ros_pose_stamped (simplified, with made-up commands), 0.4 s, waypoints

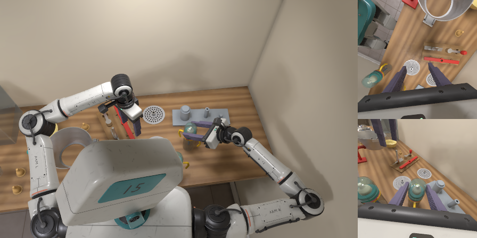R 470 -185 164, 45 69 -57, 84 -54 1, 58. L 444 63 222, 0 0 -100, 71 71 0, 75. Base. Camera -110 -105 1139, 54 -3 -84, 0 -100 3
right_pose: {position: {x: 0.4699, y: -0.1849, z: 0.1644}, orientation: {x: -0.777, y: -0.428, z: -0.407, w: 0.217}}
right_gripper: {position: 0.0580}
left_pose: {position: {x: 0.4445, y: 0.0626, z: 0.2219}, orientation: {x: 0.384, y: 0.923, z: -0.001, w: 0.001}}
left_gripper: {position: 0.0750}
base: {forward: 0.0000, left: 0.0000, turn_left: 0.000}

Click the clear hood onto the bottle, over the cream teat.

right_pose: {position: {x: 0.4695, y: -0.1859, z: 0.1599}, orientation: {x: -0.787, y: -0.431, z: -0.388, w: 0.211}}
right_gripper: {position: 0.0501}
left_pose: {position: {x: 0.4474, y: 0.0621, z: 0.2210}, orientation: {x: 0.384, y: 0.923, z: -0.001, w: -0.001}}
